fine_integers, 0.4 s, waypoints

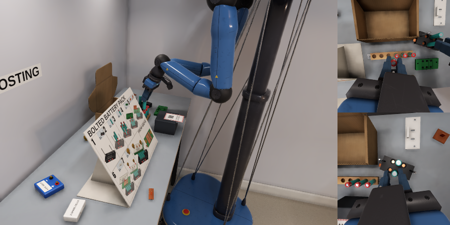R 493 8 105, 39 18 -90, 41 -91 0, 26. L 402 175 157, 36 1 -93, 2 -100 0, 17. Base. Camera -169 1193 652, 35 -83 -44, -90 -43 10
49331,766,10544,-29095,-6319,-6547,2607,40159,17510,15722,-30869,-340,-5743,1712,0,0,0

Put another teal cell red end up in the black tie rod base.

49157,-568,12198,-29055,-6444,-6536,2607,40862,13770,16990,-30858,7633,-5737,1221,0,2,0
